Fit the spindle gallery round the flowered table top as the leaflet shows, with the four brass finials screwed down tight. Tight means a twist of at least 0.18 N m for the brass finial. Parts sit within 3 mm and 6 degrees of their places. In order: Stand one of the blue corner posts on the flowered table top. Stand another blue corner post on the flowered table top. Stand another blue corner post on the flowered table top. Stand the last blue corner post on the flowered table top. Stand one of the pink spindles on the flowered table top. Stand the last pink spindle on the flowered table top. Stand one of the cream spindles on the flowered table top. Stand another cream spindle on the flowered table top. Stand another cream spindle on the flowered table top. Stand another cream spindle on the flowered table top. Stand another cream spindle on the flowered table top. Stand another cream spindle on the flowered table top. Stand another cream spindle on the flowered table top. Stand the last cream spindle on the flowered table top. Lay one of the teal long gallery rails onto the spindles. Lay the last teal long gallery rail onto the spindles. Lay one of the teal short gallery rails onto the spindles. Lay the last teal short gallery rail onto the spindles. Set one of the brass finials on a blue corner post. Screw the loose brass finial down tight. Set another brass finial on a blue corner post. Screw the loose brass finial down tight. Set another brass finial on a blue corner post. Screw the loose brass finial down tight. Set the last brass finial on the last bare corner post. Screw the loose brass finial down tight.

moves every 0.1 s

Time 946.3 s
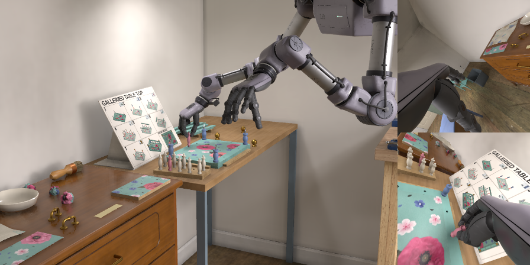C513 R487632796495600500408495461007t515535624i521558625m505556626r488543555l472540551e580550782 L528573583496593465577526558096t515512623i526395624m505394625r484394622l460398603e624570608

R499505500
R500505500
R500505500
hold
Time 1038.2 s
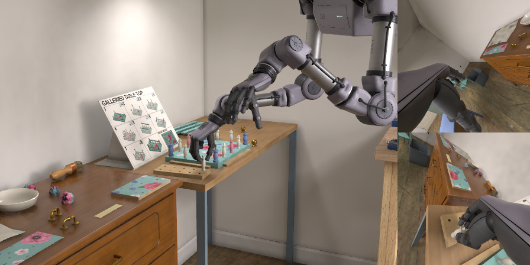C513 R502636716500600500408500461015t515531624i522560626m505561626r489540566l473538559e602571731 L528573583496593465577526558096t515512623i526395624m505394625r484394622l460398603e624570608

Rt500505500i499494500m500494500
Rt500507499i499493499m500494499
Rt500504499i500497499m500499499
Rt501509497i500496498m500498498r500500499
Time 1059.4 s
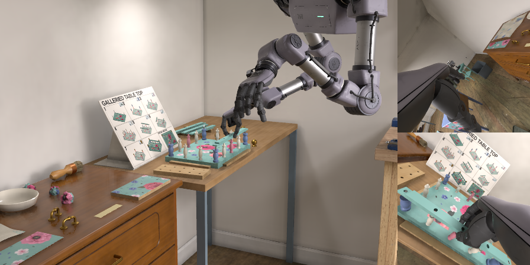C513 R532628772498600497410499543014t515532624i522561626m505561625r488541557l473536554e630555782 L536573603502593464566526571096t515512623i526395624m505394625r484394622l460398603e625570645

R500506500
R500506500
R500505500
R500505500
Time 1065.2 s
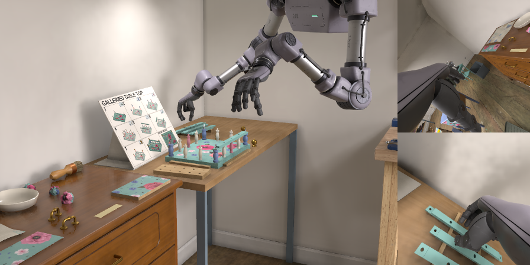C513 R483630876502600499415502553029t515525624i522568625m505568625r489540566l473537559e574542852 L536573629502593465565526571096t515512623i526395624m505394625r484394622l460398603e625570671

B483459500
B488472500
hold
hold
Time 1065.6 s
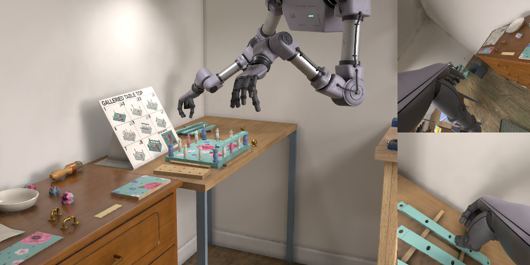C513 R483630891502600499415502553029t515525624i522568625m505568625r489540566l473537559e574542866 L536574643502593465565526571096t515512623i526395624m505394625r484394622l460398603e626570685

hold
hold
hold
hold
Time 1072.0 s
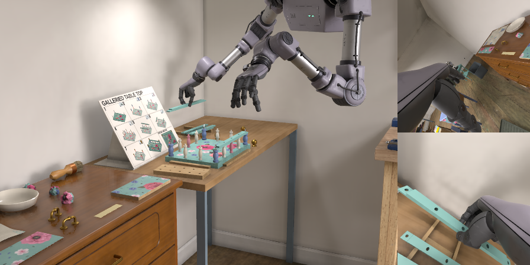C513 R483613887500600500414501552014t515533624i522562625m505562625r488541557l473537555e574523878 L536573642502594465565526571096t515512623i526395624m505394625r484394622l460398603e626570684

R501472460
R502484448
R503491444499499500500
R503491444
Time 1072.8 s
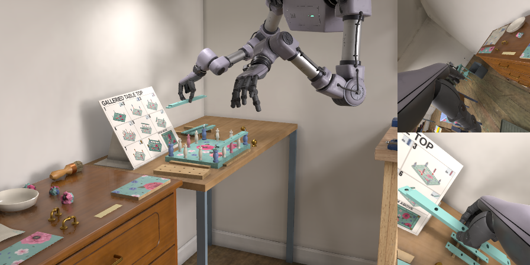C513 R485602843501600499413502549014t515533624i522562625m505562625r488541557l473537555e578535870 L536573642502593464565526571096t515512623i526395624m505394625r484394622l460398603e626570684

R501491445
R502491445
R502491443
R502491444500499500500
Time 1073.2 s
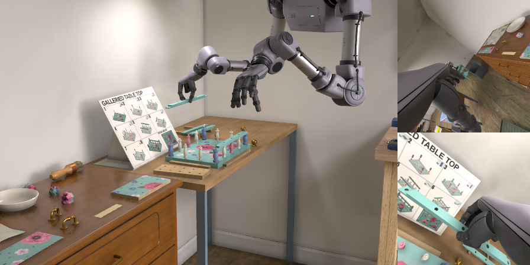C513 R485599824501600499412501548014t515533624i522562625m505562625r488541557l473537555e582559845 L536573642502593464565526571096t515512623i526395624m505394625r484394622l460398603e626570684

R502491444
R502494446500499499500
R502505450500499499500
R501519460500498500500
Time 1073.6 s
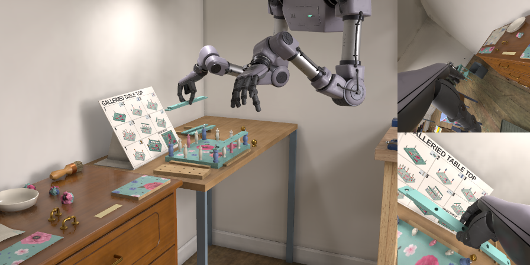C513 R486598799502600499412502547014t515533624i522562625m505562625r488541557l473537555e583570812 L536573642502593464565526571096t515512623i526395624m505394625r484394622l460398603e626570684

R501536477
R501547492
R501551500500499500500
R501546501
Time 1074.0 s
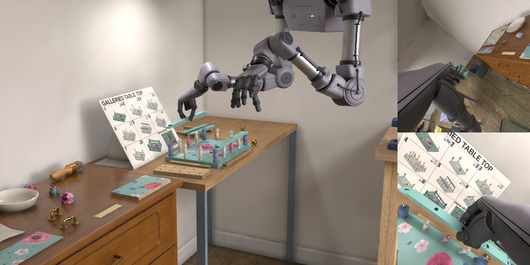C513 R486616795502600500411502545014t515533624i522562625m505562625r488541557l473537555e586571804 L536573642502593464565526571096t515512623i526395624m505394625r484394622l460398603e626570684

R500535501
R500522501
R500510501
R500504501
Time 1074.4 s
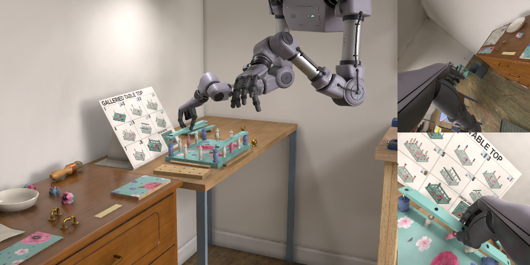C513 R486624796502600500411502545014t515533624i522562625m505562625r488541557l473537555e587571805 L536573642502593464565526571096t515512623i526395624m505394625r484394622l460398603e626570684

hold
hold
hold
R501500500499499501500
R501502500500498502500
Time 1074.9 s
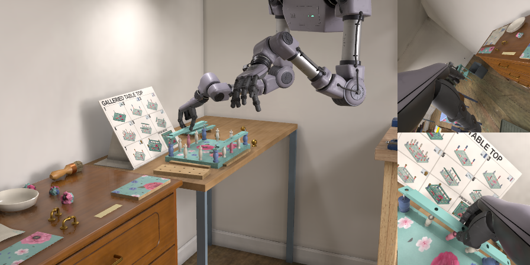C513 R486625796501600499410501544014t515533624i522562625m505562625r488541557l473537555e587571805 L536573642502593464565526571096t515512623i526395624m505394625r484394622l460398603e626570684

R502503500500498503500
R501503499
R501504499
R500506500500500501500
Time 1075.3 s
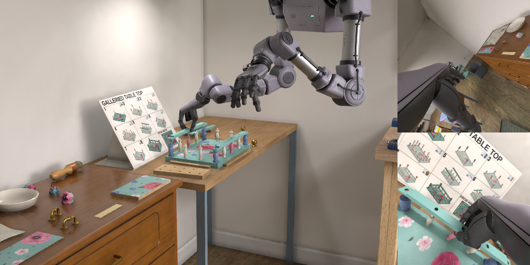C513 R487626795498600499410499543014t515533624i522562625m505562625r488541557l473537555e589571805 L536573642502593464565526571096t515512623i526395624m505394625r484394622l460398603e626570684

R500506500
R500506501
R500505500
R500506500
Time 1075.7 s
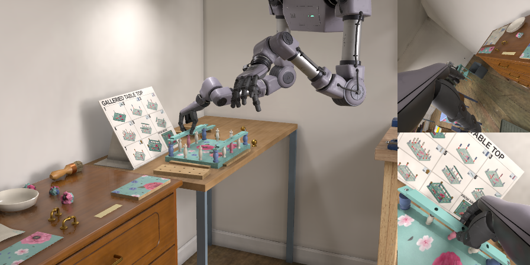C513 R486629796497600499410498543014t515533624i522562625m505562625r488541557l473537555e589571805 L536573642502593464565526571096t515512623i526395624m505394625r484394622l460398603e626570684

R500506500
R499506500
R499505500
R499504500
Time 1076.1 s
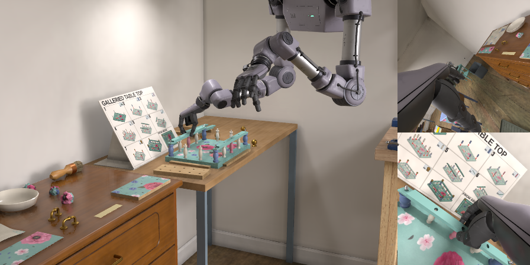C513 R486631796498600499410498543014t515533624i522562625m505562625r488541557l473537555e588571805 L536573642502593464565526571096t515512623i526395624m505394625r484394622l460398603e626570684

R499502501
hold
hold
R500500500500499500500t502515495i499492497m500493497
Rt500501500i500500501m500499500
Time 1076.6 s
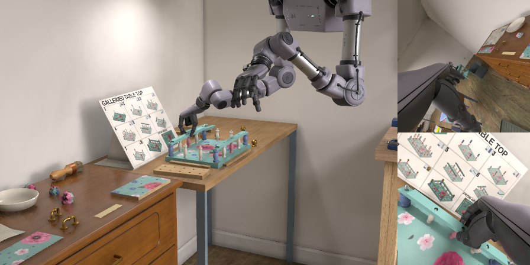C513 R486631796498600499409498542015t515532624i522562625m505562625r488541557l473537555e588571805 L536573642502593464565526571096t515512623i526395624m505394625r484394622l460398603e626570684

Rt500499500i500501500m500501500
hold
Rt500500499i500501499m500501499
Ri500501500m500501500
Rt500496500i500505500m500505500
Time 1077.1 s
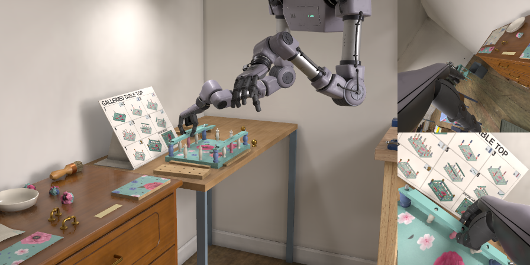C513 R486631796498600499409498542020t515530624i522564625m505564625r488541557l473537555e588571805 L536573642502593464565526571096t515512623i526395624m505394625r484394622l460398603e626570684

Rt500494500m500505500r500499504l500500502
Rm500504500r500499506l500501504
Rt500498500i500501500r500499506
R500499501r500500505
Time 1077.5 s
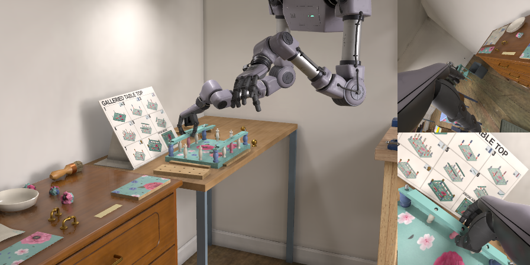C513 R486631796498600499409498542029t515525624i522569625m505568625r489540563l473537558e588571805 L536573642502593464565526571096t515512623i526395624m505394625r484394622l460398603e626570684

R500490503l500500501
R500481507500501499500l500500501
R501478521500502499500
R502480537500502499500
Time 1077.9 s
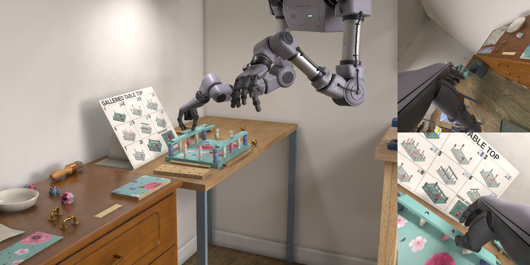C513 R487624801498600499410499544029t515525624i522569625m505569625r489540566l473537559e589571809 L536573642502593464565526571096t515512623i526395624m505394625r484394622l460398603e626570684

R503490549500502499500
R503499553500502499500
R503506553500502499500
R504508555501502500500
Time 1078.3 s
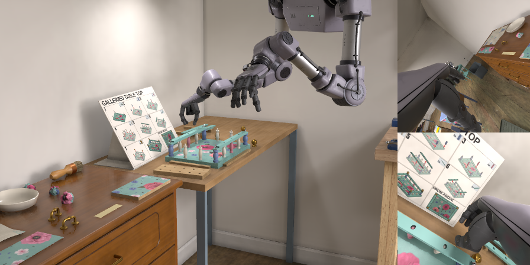C513 R488624820499600499411500546029t515525624i522569625m505569625r489540566l473537559e589566831 L536573642502593465565526571096t515512623i526395624m505394625r484394622l460398603e626570684

R504509554501502500500
R504509554500502499500
R503509553500502499500
R503509555500502500500
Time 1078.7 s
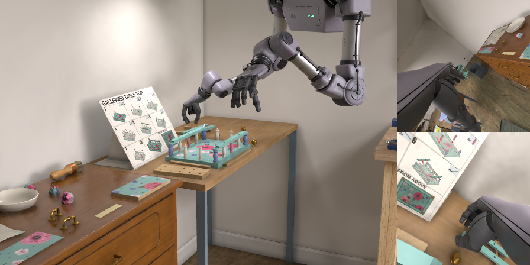C513 R490628845500600499413501549029t515525624i522569625m505569625r489540566l473537559e588556850 L536573642502594465565526571096t515512623i526395624m505394625r484394622l460398603e626570684

R503510555500502500500
R503509554500502500500
R503509553500502500500
R504510554500502500500
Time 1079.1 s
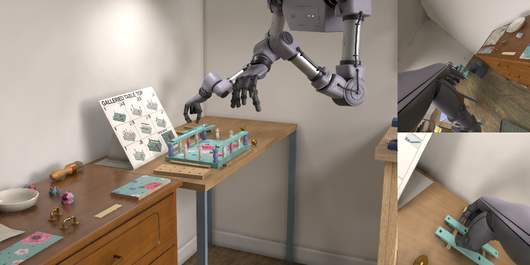C513 R491632867501600499414501551029t515525624i522569625m505569625r489540566l473537559e585546861 L536573642502593465565526571096t515512623i526395624m505394625r484394622l460398603e626570684

R504511548
R503512542501502499500
R502511529
R501510517
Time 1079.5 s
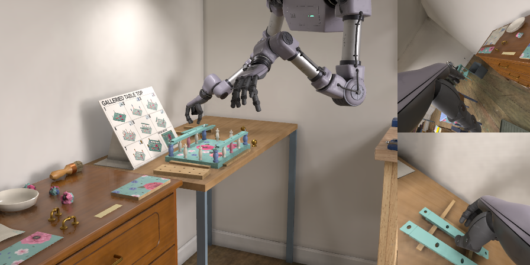C513 R492636882502600499415502552029t515525624i522569625m505569625r489540566l473537559e582544864 L536573642502593464565526571096t515512623i526395624m505394625r484394622l460398603e626570684

R501506507500501500500
hold
hold
R499500499
hold
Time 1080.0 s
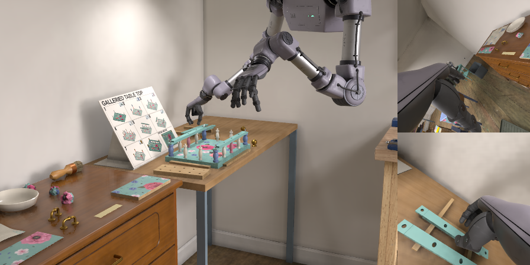C513 R493637883502600499415502553029t515525624i522569625m505569625r489540566l473537559e581545863 L536573642502593464565526571096t515512623i526395624m505394625r484394622l460398603e626570684

R500503500
R500507500
R500512499
R500515499
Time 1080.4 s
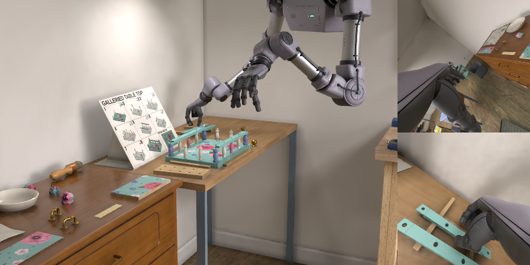C513 R492639883502600499415502553029t515525624i522569625m505569625r489540566l473537559e580547861 L536573642502593464565526571096t515512623i526395624m505394625r484394622l460398603e626570684

R500515500
R500511500
R500507500
hold
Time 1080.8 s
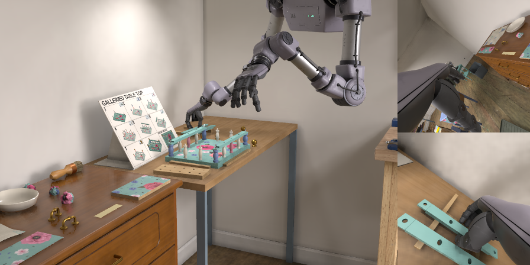C513 R492645883502600499415502553029t515525624i522569625m505569625r489540566l473537559e579551856 L536573642502593464565526571096t515512623i526395624m505394625r484394622l460398603e626570684

hold
hold
R500500501500499500500t500502500i500497500m500498500
Rt500504500i500495500m500496500
hold
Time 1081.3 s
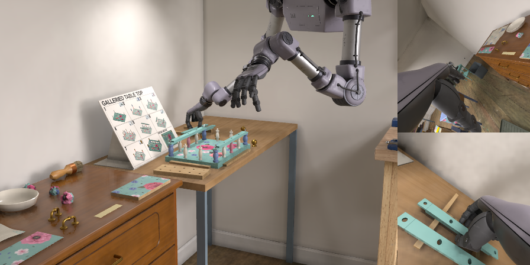C513 R492645883502600499415502552025t515527624i522566625m505567625r489540566l473537559e579551856 L536573642502593464565526571096t515512623i526395624m505394625r484394622l460398603e626570684

Rt500503500i500495500m500496500
Rt500503500i500495500m500496500
Ri500495500m500496500
Rt500498501i500500499m500496501
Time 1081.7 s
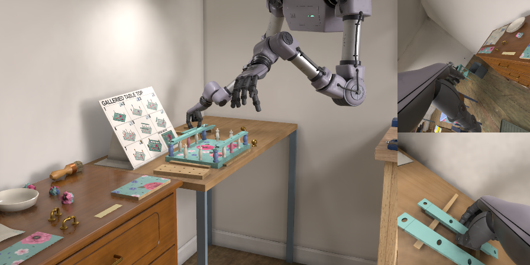C513 R492645883502600499415502552018t515529624i522561626m505562625r489540566l473537559e579551856 L536573642502593464565526571096t515512623i526395624m505394625r484394622l460398603e626570684

Ri500501499m500496500
Rt501512497i499494498m500497498r500500499l500500499
Rt502525492i499487497m500493496r500500497l500500497
Rt504533487i499484495m500489494
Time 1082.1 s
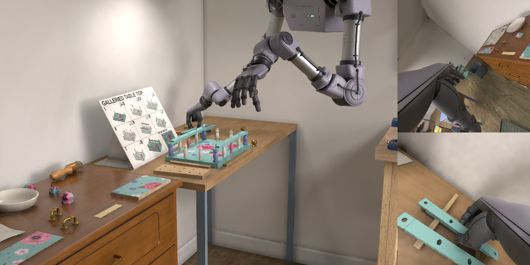C513 R492645883502600499415502553016t515530624i522560625m505561625r489540564l473538558e579551856 L536573642502593464565526571096t515512623i526395624m505394625r484394622l460398603e626570684

Rt504530488i499484494m500487494r500500497l500500497
Ri499482493m500486493r500500497l500500498
Rl500500498
Rr500500497l500500498
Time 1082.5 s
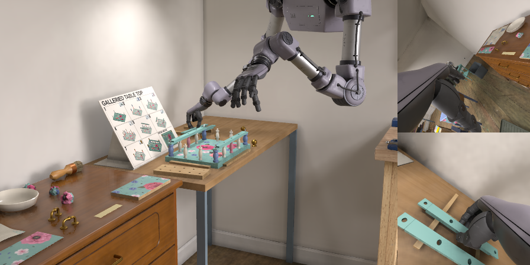C513 R492645883502600499415502553014t514531624i522560625m505560625r489540560l473538555e579551856 L536573642502593464565526571096t515512623i526395624m505394625r484394622l460398603e626570684

hold
Rt505530488r500501498l500499500
hold
hold
hold
Rm500487494
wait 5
R500490500500498500500
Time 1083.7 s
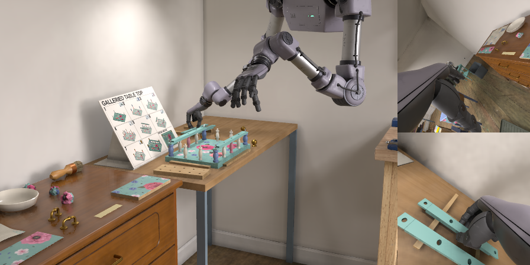C513 R492645883502600499415502552014t515531624i522560625m505560625r488541558l473537554e579551856 L536573642502593464565526571096t515512623i526395624m505394625r484394622l460398603e626570684

R500479499500495500500
R499472496500489500500
R499471489500484500500
R498474473500482500500
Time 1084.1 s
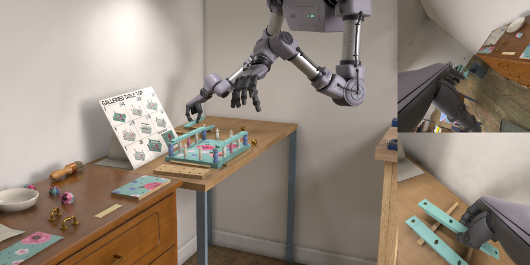C513 R492634880502600500407502537014t515531624i522560625m505560625r488541558l473537554e582542866 L536573642502593465565526571096t515512623i526395624m505394625r484394622l460398603e626570684

R497479459500482500500
R497484449499483500500
R497486446499483500500
R496488445499483500500
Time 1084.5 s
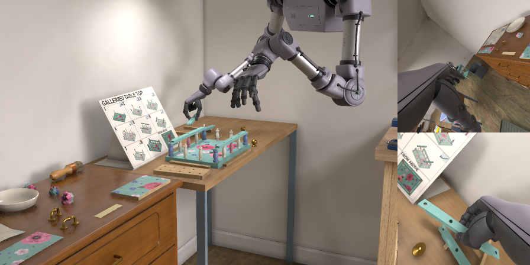C513 R491628862501600500401501517014t515531624i522560625m505560625r488541558l473537554e585539868 L536573642502593464565526571096t515512623i526395624m505394625r484394622l460398603e626570684

R496489444500482500500
R496489445500482499500
R496490445500482499500
R495489445499482500500
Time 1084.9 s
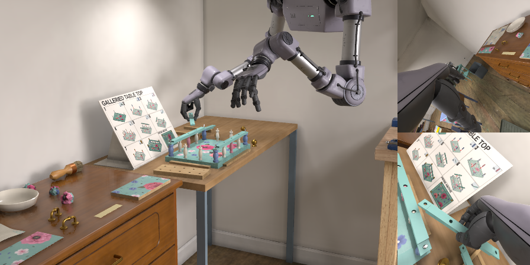C513 R489623837502600501401502488014t515531624i522560625m505560625r488541558l473537554e586545863 L536573642502593464565526571096t515512623i526395624m505394625r484394622l460398603e626570684

R496489444499481500500
R497489446499481500500
R496489446500481500500
R496489445500482499500
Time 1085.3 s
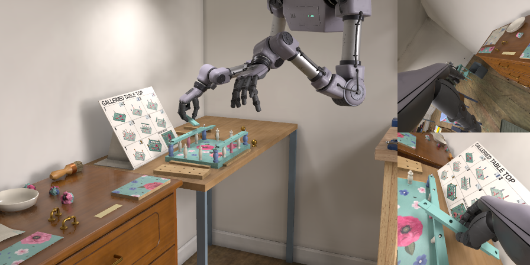C513 R487618815501600501407501463014t515531624i522560625m505560625r488541558l473537554e585554852 L536573642502593464565526571096t515512623i526395624m505394625r484394622l460398603e626570684

R496489443500482499500
R496491443499482500500
R496494447499483500500
R496500454500483500500
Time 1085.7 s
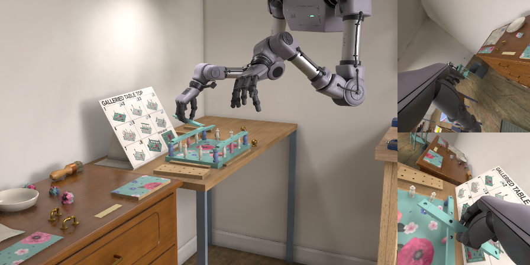C513 R486615792501600501419501441014t515531624i522560625m505560625r488541558l473537554e581565834 L536573642502593464565526571096t515512623i526395624m505394625r484394622l460398603e626570684

R497506463500483500500
R499511477500486499500
R500510490500490500500
R500507497500494500500
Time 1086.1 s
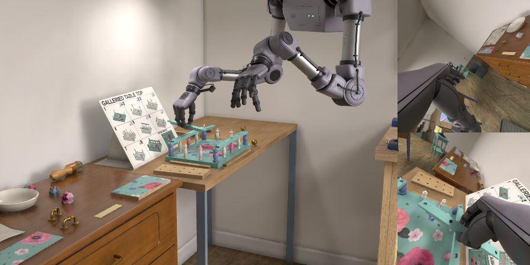C513 R485619784501600502431502427014t515531624i522560625m505560625r488541558l473537554e577568824 L536573642502593464565526571096t515512623i526395624m505394625r484394622l460398603e626570684

hold
hold
hold
B500502499
B500510491
